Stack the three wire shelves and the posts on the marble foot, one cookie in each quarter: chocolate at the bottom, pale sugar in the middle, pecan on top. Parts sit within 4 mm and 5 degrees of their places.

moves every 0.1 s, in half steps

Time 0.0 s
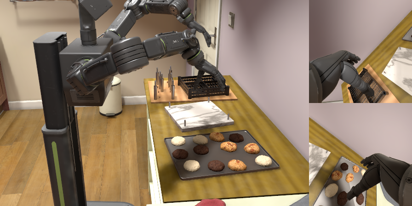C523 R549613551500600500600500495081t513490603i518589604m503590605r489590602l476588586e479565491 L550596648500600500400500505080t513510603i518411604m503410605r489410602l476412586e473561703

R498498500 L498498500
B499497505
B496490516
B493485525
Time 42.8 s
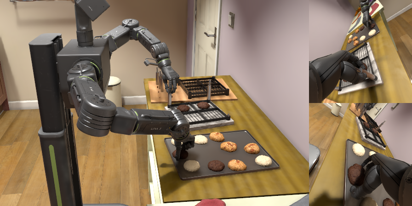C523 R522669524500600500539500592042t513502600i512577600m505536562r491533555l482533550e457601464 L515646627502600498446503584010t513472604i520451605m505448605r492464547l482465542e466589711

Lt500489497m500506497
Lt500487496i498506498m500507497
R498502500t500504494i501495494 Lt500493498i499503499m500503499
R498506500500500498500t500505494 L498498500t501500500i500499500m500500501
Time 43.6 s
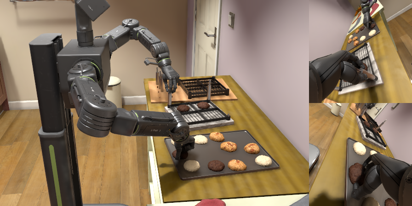C523 R522671524501600500539500592032t513508592i513570592m505536562r491533555l482533550e457601464 L515645627502600498446503584015t513475604i520448605m506446605r492464547l482465542e466589711

Rt500504500i500497501m500500499r500500499l501500499 L499442506t500505500i500494500m500495500r500500502l500500501
Rt500505500i501495500m500500497r500500498l501500498 L500412510498496500500i500494500m500496500r500501503l500501504e478474505
R498498500r500500497 L502404535500490500500r500502506l500501503
R498494500m500500497l500500498 L504418573500482500500t500502500l501501505
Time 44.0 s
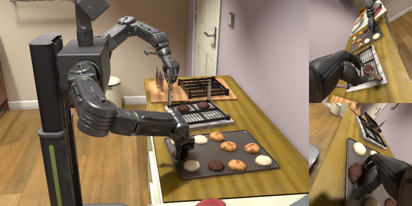C523 R522671524501600500539500592032t513509592i513570593m505537560r491533553l482533548e457601464 L516632630502600497443503582024t513479604i520442605m506441605r492466551l482466546e462586713

R500484502m500500497r500500498l500500498 L507448606502474502500r500500503
R503470507 L508480629502468502500r500500503l500501503
R511456523500502500500t500506499i500494499m500500497r500500498l501500498 L510506638502464502500
R523448546500504500500 L512524640502464502500l500500501
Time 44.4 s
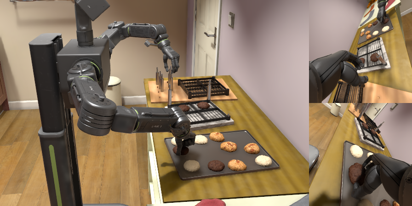C523 R523666526500600500540500592032t513509592i513570593m505537556r492533551l482533546e457600464 L518628651502600498429503570026t513480604i520442605m506441605r492466555l482467549e448593718

R537446572500506500500m500500498r500500498l501501498 L512532640502464502500
R549452593500508500500e584468537 L512536638503464503500
R557462605500508500500m500501498r500501498l500500498 L513536636504464501500l500500501
R560474610500510500500 L512536632504466501500
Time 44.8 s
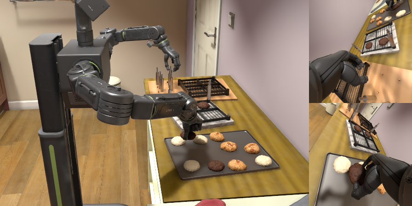C523 R532659542500600500543500590032t512509592i512570593m505537554r492534549l482533544e470596469 L520634674501600498416502554026t513480604i520442605m506441605r492466555l482467550e436602720

R559482612500510498500 L507532614504470501500e462530498
R559490614500510498500 L505524587502476500500e474524498
R561496614500508498500m500500499r500501499l500501499 L502516556502484500500
R561498614500508498500 L500508529
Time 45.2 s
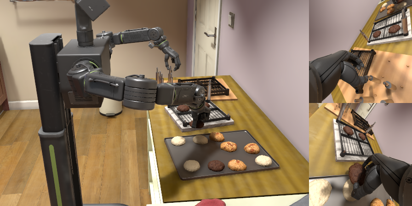C523 R542657561500600499548501588032t512509592i512570593m505538553r492534548l482534543e487591482 L521638688500600499410501543026t513480604i520442605m506441605r492466555l482467550e430606719

R561500614500510498500e584490601
R561498614502510498500e575490605
R561498614502510498500r500501499l500501500 L498498500
R561498614500510498500
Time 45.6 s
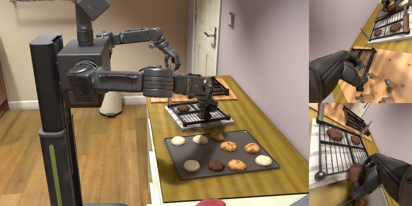C523 R553657580499600499553501585032t512509592i512570593m505538553r492535547l482535543e500590500 L521638689500600499409501542026t513480604i520442605m506441605r492466555l482467550e430606719

R560500610500510498500
R557504603500508498500
R547510584503508497500e530518593
R532516558
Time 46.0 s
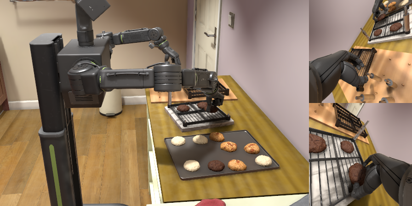C523 R562658597500600500557501582032t512509592i512570593m505538553r492536547l482535543e508593518 L522638690500600500409500542026t513480604i520442605m506441605r492466555l482467550e430606719

R517516533
R508512512500502498500
hold
hold
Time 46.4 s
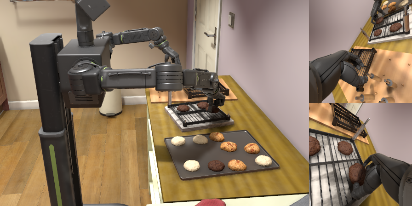C523 R564660600501600500558500582032t512509592i512570593m505538553r492536547l482535543e509594523 L521638689500600500409501542026t513480604i520442605m506441605r492466555l482467550e430606719

R498498500
hold
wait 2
R497498495 L499498496
hold
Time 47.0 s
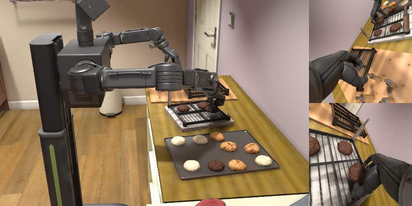C523 R564660600501600500558500582032t512509592i512570593m505538553r492536547l482535543e509594523 L522638689500600499409501542026t513480604i520442605m506441605r492466555l482467550e430606719

L497498495
hold
R498498498
L498498498
hold
R498500498
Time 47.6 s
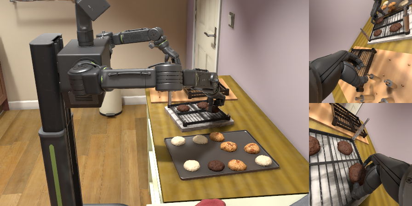C523 R564660600501600500558500582032t512509592i512570593m505538553r492536547l482535543e509594523 L522638689500600499409501542026t513480604i520442605m506441605r492466555l482467550e430606719

R498512498 L497508497
R498524500 L497522497502500500500
R498530500 L497538497
R497530497 L498548498
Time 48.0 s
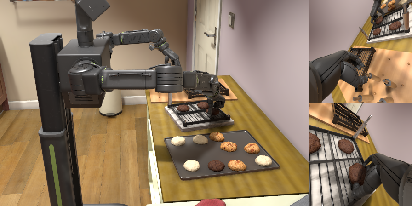C523 R564663600501600500558500582032t512509592i512570593m505538553r492536547l482535543e509596523 L521641689500600500409500542026t513480604i520442605m506441605r492466555l482467550e430606719

R497520497 L498550500
L498546500
L496538499
L497530497
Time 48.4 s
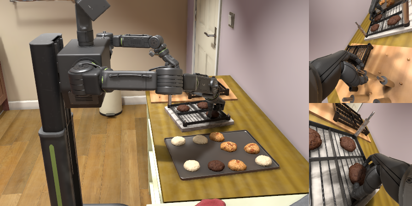C523 R564666600501600500558500582032t512509592i512570593m505538553r492536547l482535543e510597523 L521649689500600500409500542026t513480604i520442605m506441605r492466555l482467550e429607719

L497518497
L498508498
hold
hold
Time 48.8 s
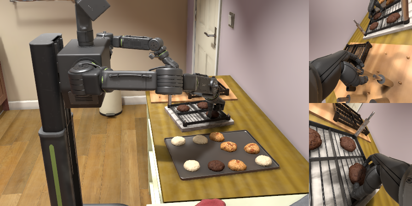C523 R564666600501600500558500582032t512509592i512570592m505538553r492536547l482535543e509597524 L521652689500600500409500542026t513480604i520442605m506441605r492466555l482467550e429607719

hold
R498498498t500503500i501497500 L498500498t500496500i500504500m500505500
R498496498t500501500i500499500 Li500509500
R498494498t500499501i500501501 Lt500496500i500504500m500505500
R498492500t502498502i500502502 L498500498t500496500i500504500m500505500
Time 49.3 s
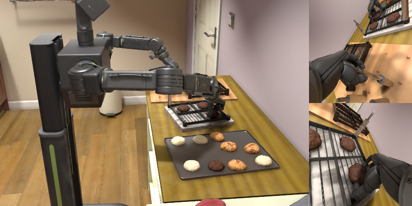C523 R564665600501600500558500582034t513508593i512571593m505538553r492536547l482535543e509597523 L521652689500600500409500542016t513476604i520448605m506446605r492466555l482467550e429607719

R498490500t501497503i500502504 Li500502500m500505500
R498488500t500497504i500503504 Lt500497500
R497476497t499496505i500504506m500499504r500500502l500499503 L498494498t500499499i499500500m500501499
R497462493m500500505r500499503 L498486498t500493498i499502499m499503498r500500499l500500499
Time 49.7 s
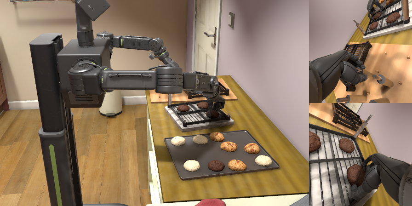C523 R564663600501600500558500582040t513504598i512576599m505537554r492536548l482534544e509596523 L522652689500600500409500542013t513475604i520449605m506449605r492466555l482467550e429607719

R495440476500502500500t500498502i500502502m500500506r500499506l500498505e493464478 L502474492t501487496i499505498m499505497r500500497l501500498
R492428455500506500500t500498501m500500505r500499505e486452460 L506464483t501486496i499506498m499507497
R487440421500512500500m500500504l500500502e476452433 L520458457500502500500l501500498
R483464392500516500500m500500503r500499503l501500502e468464415 L536456430500504500500i499506498r500500498l500500498
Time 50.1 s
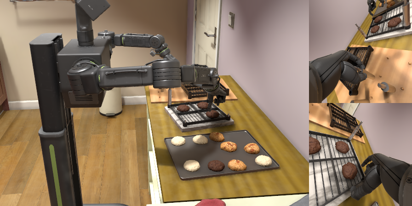C523 R563653592501600500561500579043t513501599i512577600m505537561r492534554l482533548e507589517 L524647685500600500410500543010t513472604i520450605m505450605r492466552l483467548e431605720

R483488373500518502500m500500502l501500502 L552462407500506500500r500500498
R483500367500518502500 L560470395500506500500r500500498l500500498
R481504365500518502500 L564476387500508500500
R479504364500518502500e443498407 L564480387r500500498l500499498e616434468
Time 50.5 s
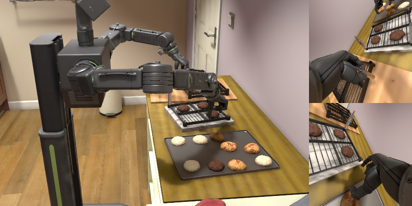C523 R560652570501600500569500572043t513501599i512577600m505537562r492533555l482533550e500587500 L534642668499600500411499546010t513472604i520450605m505450605r492466550l482467546e448596718

R479504366500520500500e440500413 L565480385500508498500e616434458
R479504366500520500500e436504418 L565482385500506498500e614438448
R479504366500520500500e433510424 L565484385498508498500t500488496r499499498l500499498e612448439
R481506367500518502500e432514429 L565488385498508500500e610454428
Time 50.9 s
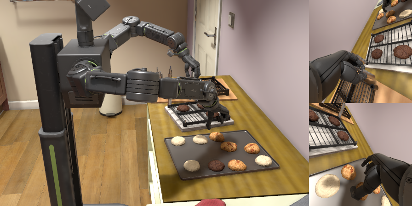C523 R557653547501600500577499563043t513501599i512577600m505537562r492533555l482533550e488587485 L546639649499600501413499550010t513472604i520450605m505450605r492466548l482466544e467585710

R481506367500518502500e430516435 L565490385
R480510369500518502500e431520442 L565494385498506498500
R480518369500520502500e432520448 L565498385498506498500r500499500
R482526371500520500500 L565500385500508498500
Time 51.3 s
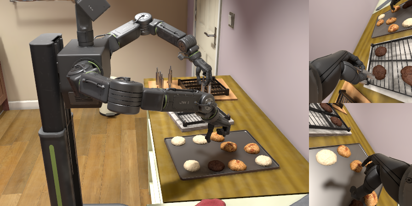C523 R554655525500600500584500555043t513501599i512577600m505537562r492533555l482533550e476590474 L557638629499600500415499553010t513472604i520450605m505450605r491465547l482465543e484580697

R482530379500518500500 L567502386500508498500
R484532390498516500500 L567504386500508498500
R485526413498512502500 L566506388498506498500
R489518438498508502500 L566506390498506498500
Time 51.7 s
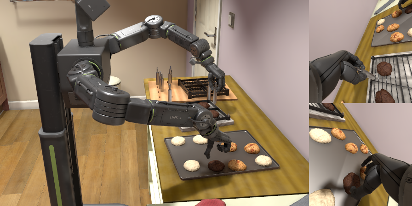C523 R552661507500600500588500547043t513501599i512577600m505537562r492533555l482533550e467595468 L568639610499600501418499557010t513472604i520450605m505450605r492465547l482465543e498580679

R493510466 L562506395498506498500e556524386
R497502485500502500500 L558504404498506498500
R497498497 L546502424
L533500446498502498500
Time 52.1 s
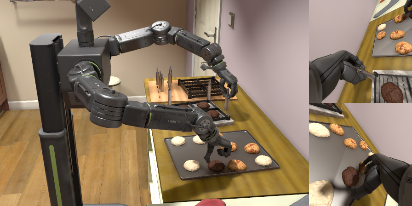C523 R552662503500600500589500546043t513501599i512577600m505537562r492533555l482533550e465596467 L578640594499600500420499560010t512472604i520450605m505450605r492465547l482465543e506584661

L517500471
hold
hold
hold
hold
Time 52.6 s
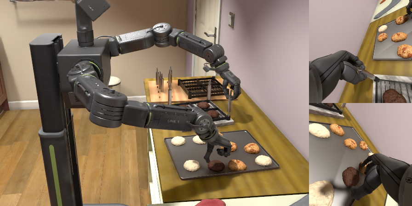C523 R552662503500600500589500546043t513501599i512577600m505537562r492533555l482533550e465596467 L580640591500600500420500560010t512472604i520450605m505450605r492465547l482465543e507586657

hold
hold
R499498504 L497498505
R499498506 L498498508
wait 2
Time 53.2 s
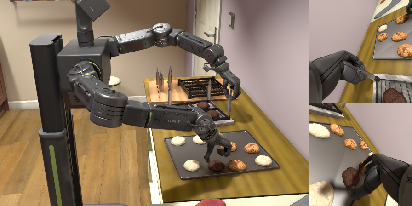C523 R552662504500600500589500546043t513501599i512577600m505537562r492533555l482533550e465596467 L580640592500600500420500560010t512472604i520450605m505450605r492465547l482465543e507586657

hold
R497508503 L495506503
R497518503498502500500 L493514503
R497528503 L495520503
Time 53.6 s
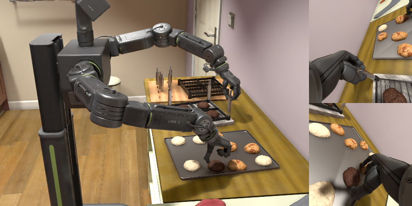C523 R552663504500600500589500546043t513501599i512577600m505537562r492533555l482533550e465596467 L579641592500600500420500560010t512472604i520450605m505450605r492465547l482465543e507586658

R497534503 L497522503
R497532503 L498522502
R497526503500500498500 L496520501
L496514501
